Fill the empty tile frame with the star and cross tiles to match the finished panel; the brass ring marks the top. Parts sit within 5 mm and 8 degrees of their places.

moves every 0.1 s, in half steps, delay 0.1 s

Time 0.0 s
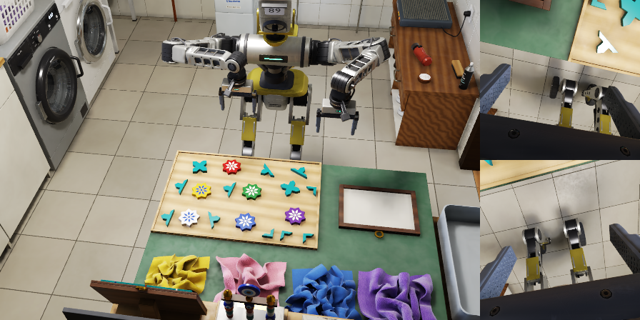C547 R487808607500600500401500515110e426765643 L573801565500600500401500514110e613757624

hold
L500502500
R500502500e498496498 Le504494500
Re496490498 Le506488497
Re496484498 Le508482497
Re496482496 Le508480497
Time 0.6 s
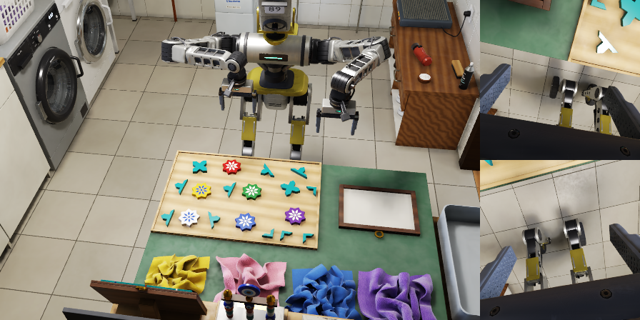C547 R487808607500600500401500514110e425764643 L573801565500600500401500514110e613756624

Re496480496 Le508476497
Re496478496 Le508476497
Re496480496 Le508476497
R500500500e496482496 L500500500e506480497
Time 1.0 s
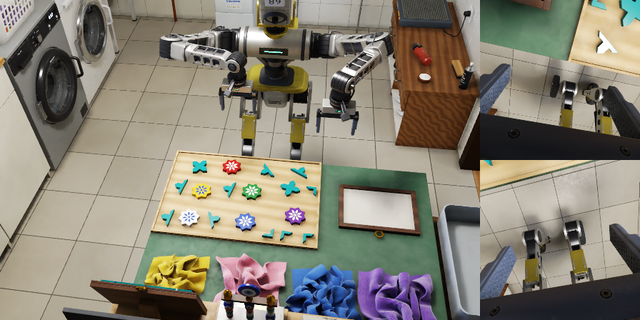C547 R487808607500600500401500515110e424759642 L573801565500600500401500514110e615751623

Re498486498 Le504484498
R500498500e498490498 Le504488498
hold
R500500500
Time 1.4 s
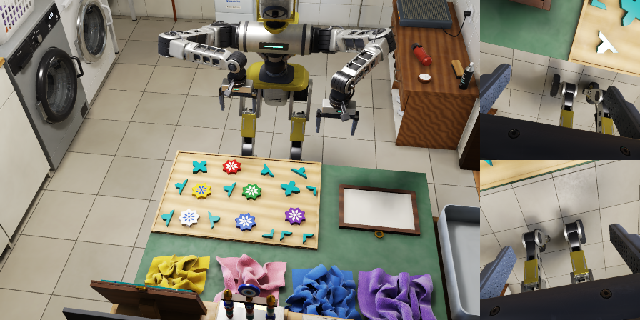C547 R487808607500600500401500515110e424756642 L573801565500600500401500514110e616747623

hold
hold
hold
B505500494
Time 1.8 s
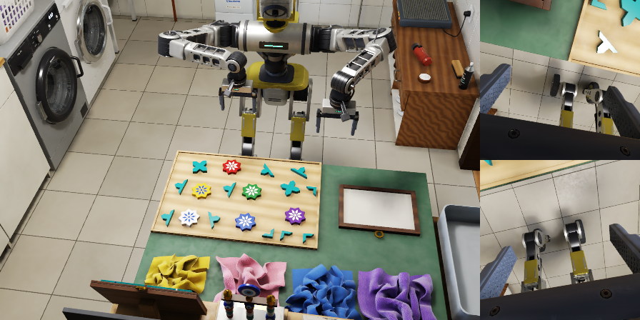C547 R487808607500600500401500515110e423756642 L573801565500600500401500514110e616747623

B518500482
L498500496 B533499466
B546498453
L495502497 B553497446
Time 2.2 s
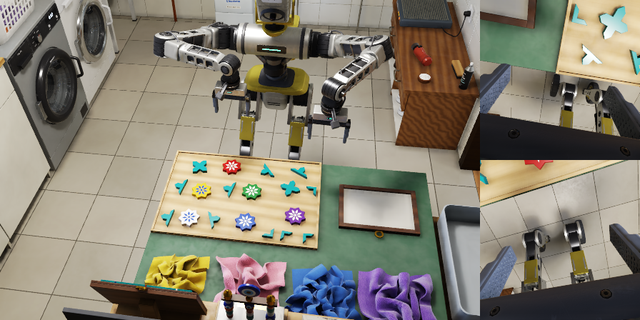C547 R478808600500600500402500522110e419756640 L561801552500600500402500522110e611747611

R498500500 B555497444
B552498446
B543498454
B531499468
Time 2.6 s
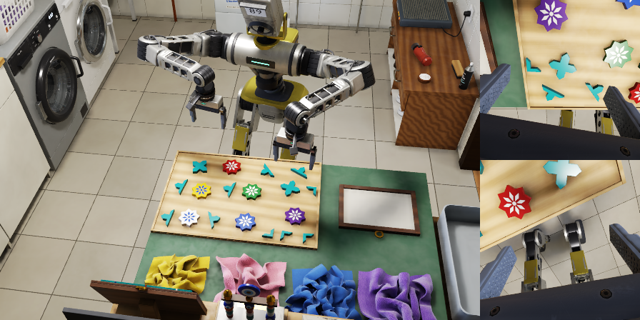C547 R459808588500600500407500536110e405756636 L533801528500600500407500536110e589747575

B515499484
R503498501 L506498504
hold
L503498501
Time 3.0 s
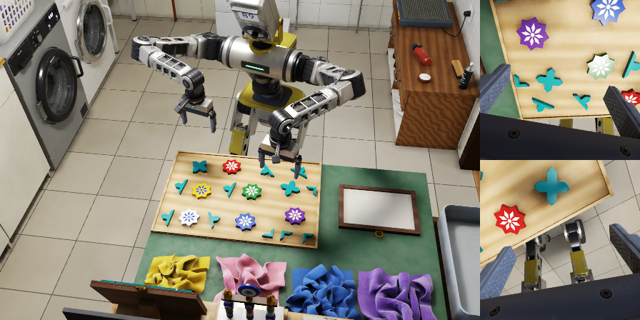C547 R451808584500600500409500542110e400756635 L522801520500600500409500542110e579747563

hold
hold
hold
E503500
E521504
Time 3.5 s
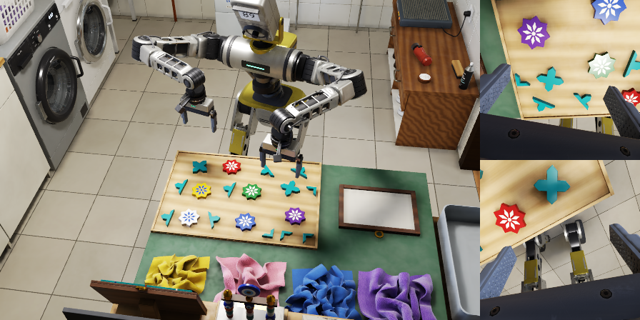C547 R451808584500600500409500542110e400756635 L522801520500600500409500542110e580747563

E551509
E584514
E606518
E610519
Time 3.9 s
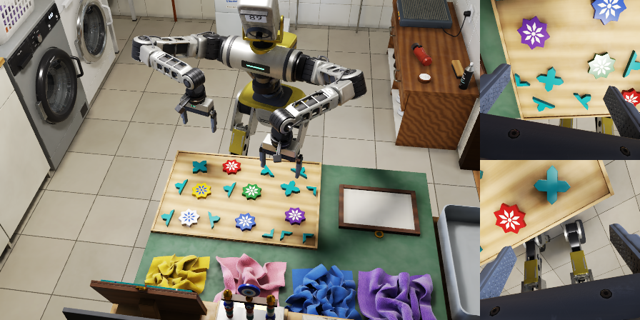C547 R451808584500600500409500542110e400756635 L522801520500600500409500542110e580747563

E594516
E562511
hold
hold
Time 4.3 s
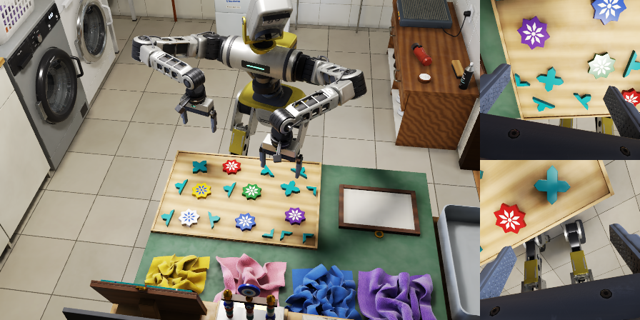C547 R451808584500600500409500542110e400756635 L522801520500600500409500542110e580747563

hold
hold
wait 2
R478502513 L514510508500498500460
R454502525 L529522516500494500460
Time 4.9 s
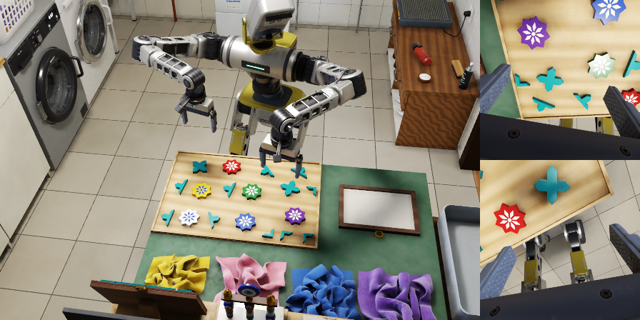C547 R451808584500600500409500542110e400756635 L522801520500600500409500542110e580747563

R438502539 L541530524500492500460
R427502548 L548538528500490500460
R425502556 L550544528500490500464
R425502560e469518589 L548546528500490500500e558534516
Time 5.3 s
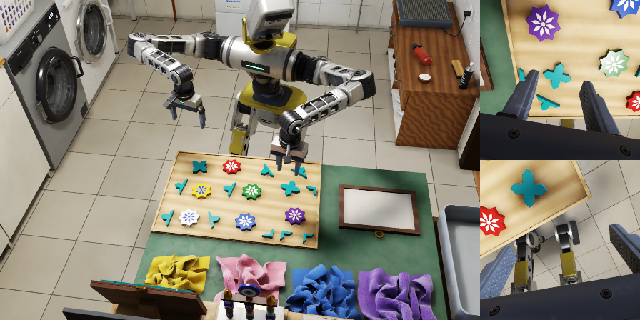C547 R438809592500600500409500542110e392760648 L530807525500600500407500536034e590750566

R429502563e477518591 L549546526500490500500e554538515
R432502566 L547548525500488500500e549536518
R435502569 L543552524500488500500e543542516
R439500572 L541554524500490500500e543546518
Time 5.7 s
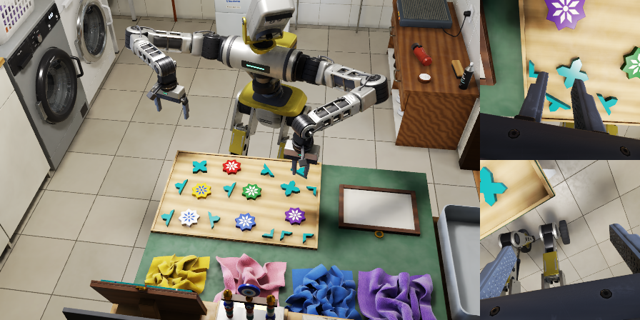C547 R422809606500600500409500542110e387765669 L541818531500600499404500529029e602758569

R442500575 L542554522502490501500
R445500578 L540556521502490501500
R447500579 L534560520501490498500
R452500576 L530560519501490498500e524534517
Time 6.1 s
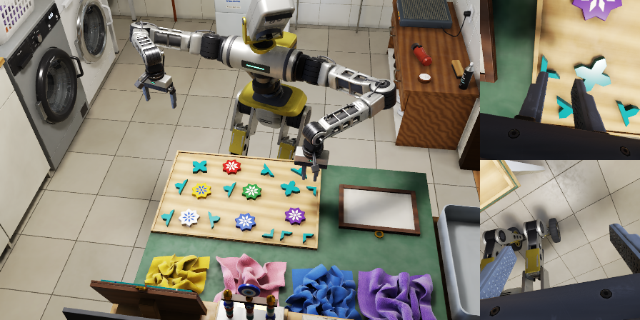C547 R409809623500600500409500542110e387773690 L550830536499600500402499521029e611767574

R462500562 L523550513500492500500
R475500545 L516536509500494500500
R485502523 L507518504
R494500507
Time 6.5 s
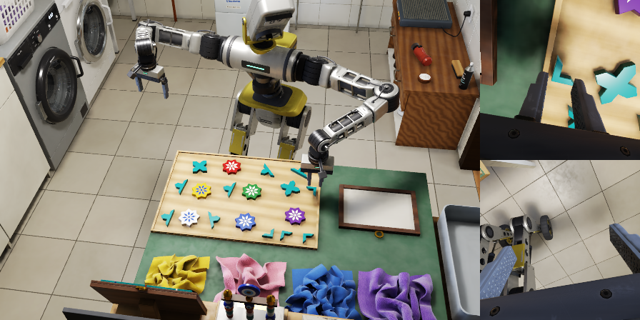C547 R400809637500600500409500542110e392780704 L555841539500600500401500515029e615772577

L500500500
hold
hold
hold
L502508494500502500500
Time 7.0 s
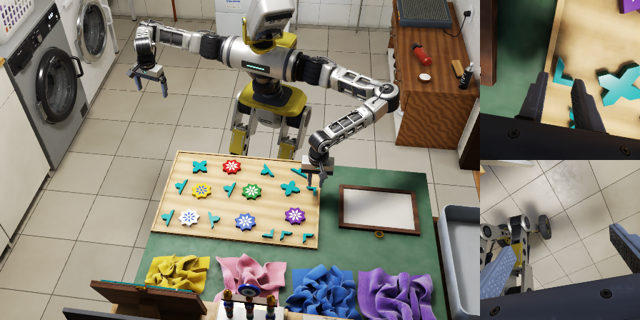C547 R400809638500600500409500542110e392780705 L556842539500600500401500514029e615773577

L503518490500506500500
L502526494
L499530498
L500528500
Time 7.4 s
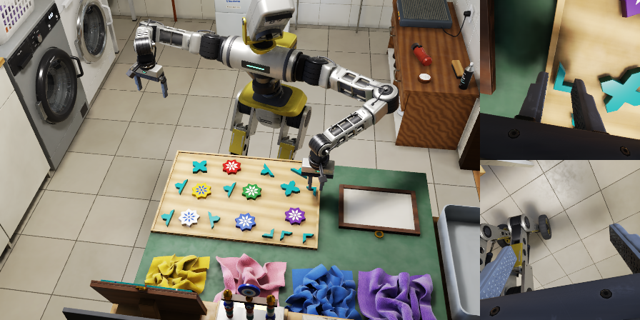C547 R400809638500600500409500542110e392780705 L556845538500600500401500517029e614773576

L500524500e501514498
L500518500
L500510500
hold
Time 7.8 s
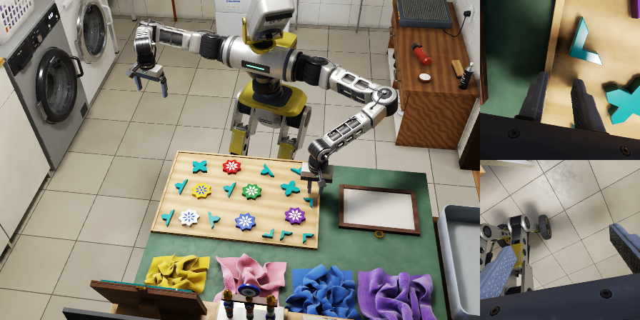C547 R400809638500600500409500542110e392780705 L556851538500600500401500517029e614775575

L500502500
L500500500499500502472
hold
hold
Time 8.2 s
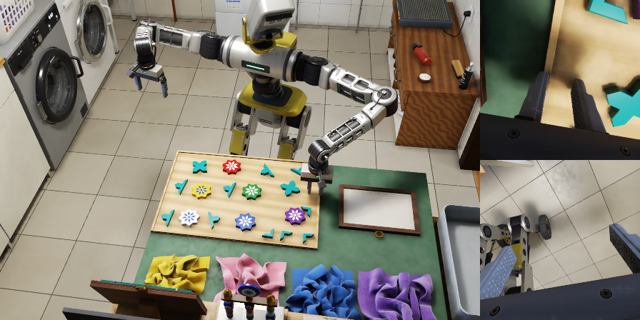C547 R400809638500600500409500542110e392780705 L556851538500600500401500517029e614775575

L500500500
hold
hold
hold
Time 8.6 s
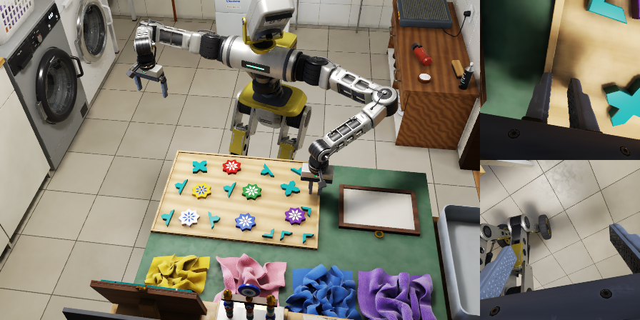C547 R400809638500600500409500542110e392780705 L556851538499600500401499517005e614776575

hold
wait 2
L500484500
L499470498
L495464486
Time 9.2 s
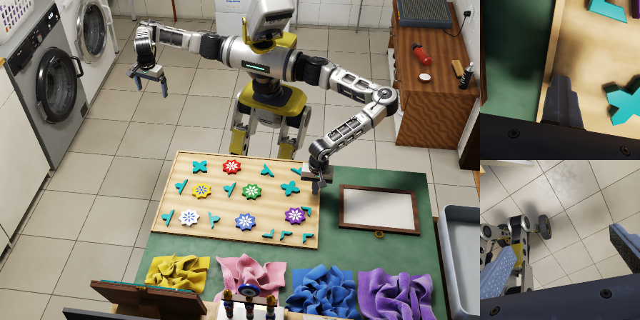C547 R400809638500600500409500542110e392780705 L556850538500600500401500517000e614775576

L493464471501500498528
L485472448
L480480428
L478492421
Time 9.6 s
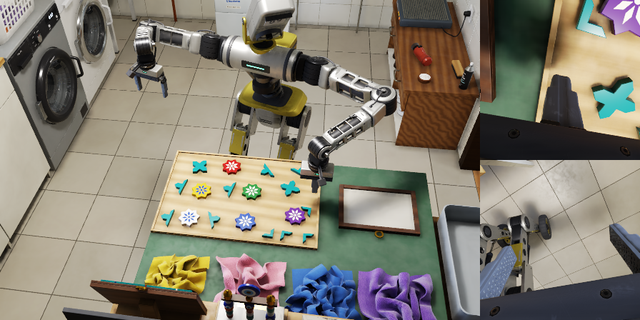C547 R400809638500600500409500542110e392780705 L554842531500600500401500517000e611773573

L479502426e448488463
L486506446
L491502466
L496502484
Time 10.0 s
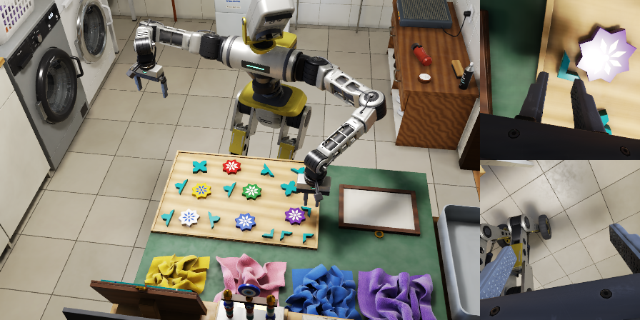C547 R400809638500600500409500542110e392780705 L550842516500600501401500517028e600771565

hold
hold
hold
hold
hold
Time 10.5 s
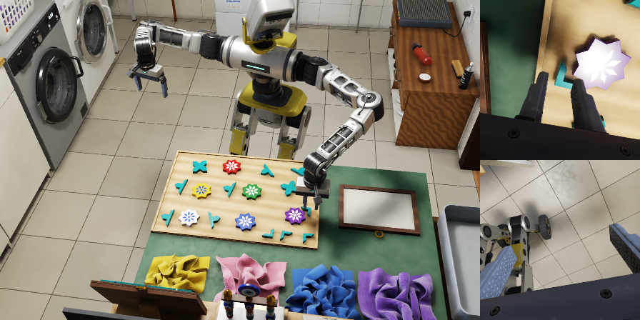C547 R400809638500600500409500542110e392780705 L549842514500600500401500517028e599771564

L502500501
hold
L502500501
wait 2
L500500500500472500522
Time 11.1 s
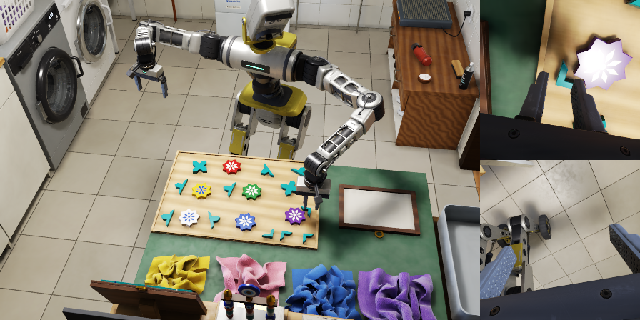C547 R400809638500600500409500542110e392780705 L550842514500600500401500517028e599771564

L500500500500440500500
L500500500500418500500
L500500500500404500500e498494499
L500500500500398500500
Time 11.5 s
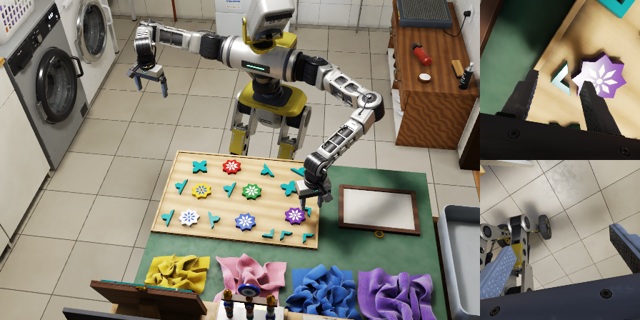C547 R400809638500600500409500542110e392780705 L550842514500600500405500469050e599771564

L500498500498398499500
L500500500500402500500e501494502
L500500500500410500500
L498500499500432500500
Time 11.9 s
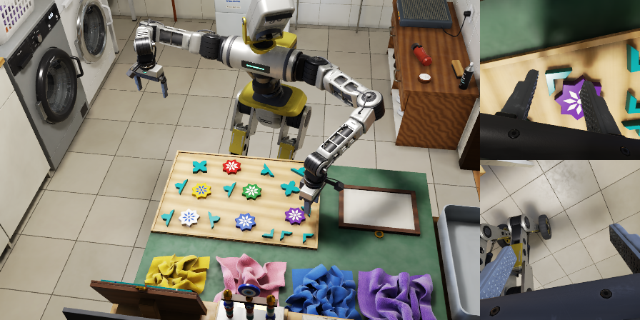C547 R400809638500600500409500542110e392780705 L550842514500600500452500412050e599770564

L500500500500458500500
L500500500500480500500
hold
hold
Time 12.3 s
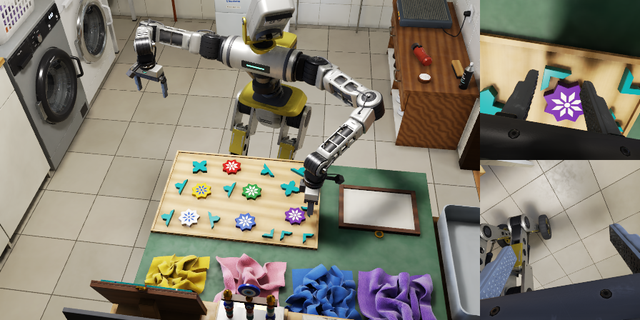C547 R400809638500600500409500542110e392780705 L550842514500600500479500402050e599770564

L501518502
L501534502499502502500
L502536501
L500530500
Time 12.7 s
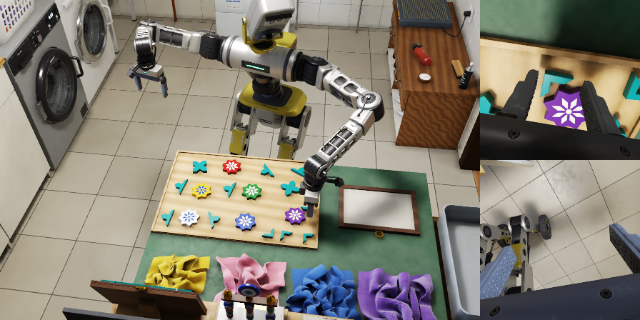C547 R400809638500600500409500542110e392780705 L550847514499600500478500403050e599772564

L500522500
L500514500e493496496
Le498496499
hold
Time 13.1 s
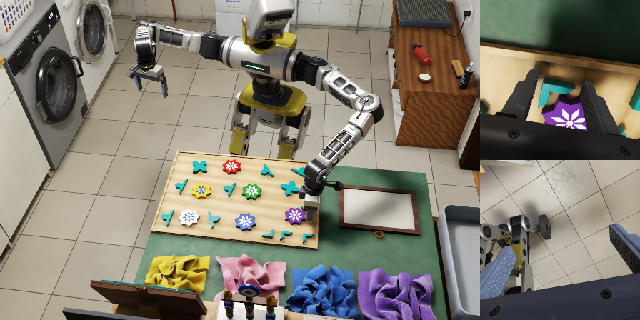C547 R400809638500600500409500542110e392780705 L550851514500600500478500403050e598773563

hold
L500500500500500500465
hold
hold
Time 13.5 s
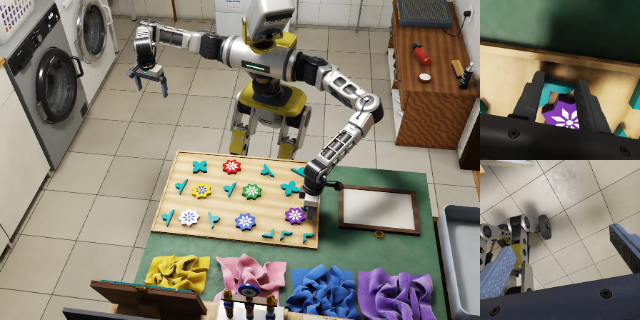C547 R400809638500600500409500542110e392780705 L550851514499600500478500403036e598773563

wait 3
L500484500
L502470501
L512464503
L526464505
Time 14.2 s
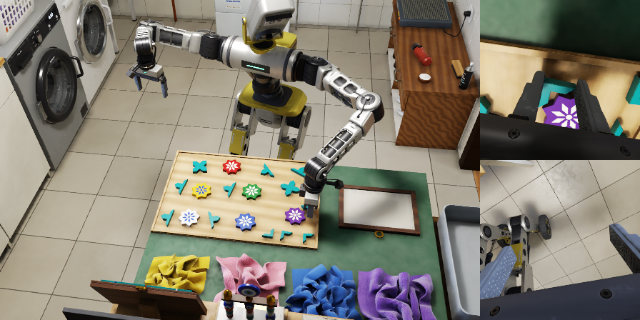C547 R400809638500600500409500542110e392780705 L550848514499600500478500403036e599772564

L548468507501498498500
L568474510
L588478514500498500500
L602480515500498500500
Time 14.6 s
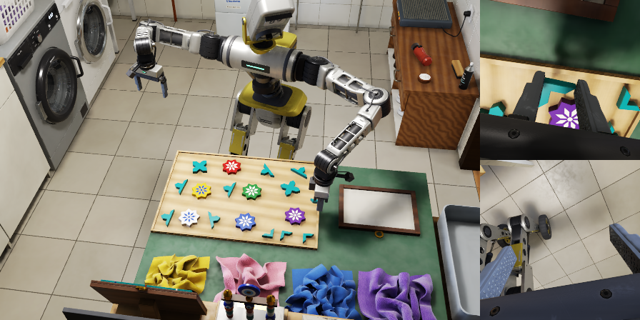C547 R400809638500600500409500542110e392780705 L560841516500600500479500402036e607771569

L605488516500498500500
L605498516500498500500
L607500517501496498500
L607500517
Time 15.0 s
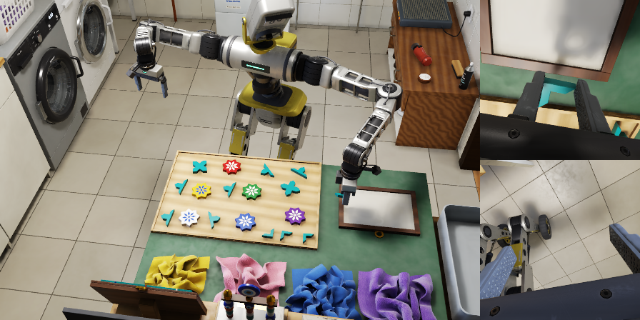C547 R400809638500600500409500542110e392780705 L583838520499600499480499402036e620776582

L605502516
L605502516500498500500
L605500516
L605500516501498498500
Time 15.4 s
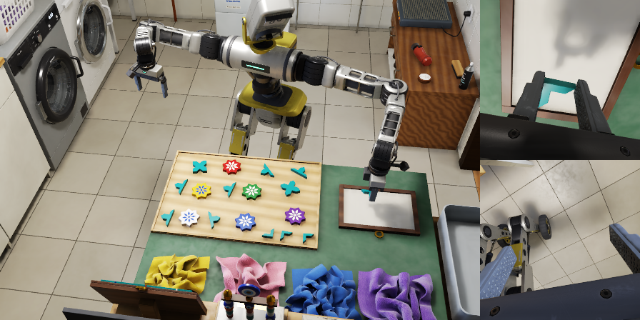C547 R400809638500600500409500542110e392780705 L606838523499600500482499402036e627780593

L606506514501496498500e509520527
L603510516
R500500500 L589512514500498500500
L572512511
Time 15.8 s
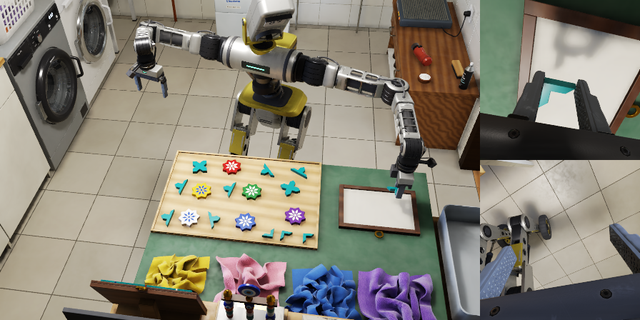C547 R400809638500600500409500542110e392781705 L630839527499600500484500401036e630784599

L550510505501498498500
L530506504
L512504501
L504502501
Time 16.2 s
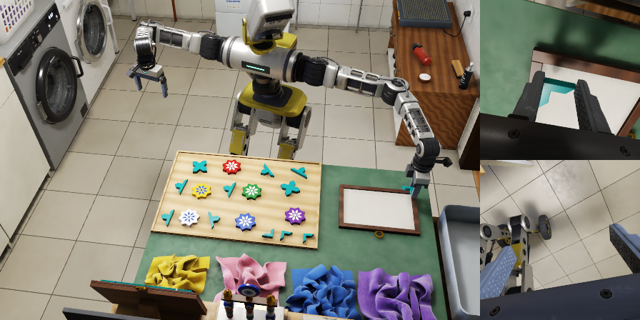C547 R400809638500600500409500542110e392781705 L642841529500600500485500401036e630784600

L500500500
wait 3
L498500499
hold
hold
